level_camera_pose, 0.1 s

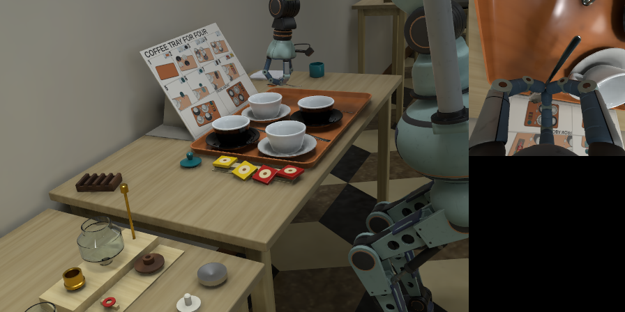R 99 471 1568, -13 99 -3, -66 -11 -75, 2, tips 0 -12 132, 6 4 132, -7 3 133. Base. Camera 1305, -4 41 91, 99 11 0
R525618642487599497434489425002t500500500i500500500m500500500 B500500500

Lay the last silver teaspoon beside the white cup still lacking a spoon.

R523623636485599496447488416000t500502499i497499498m503498499
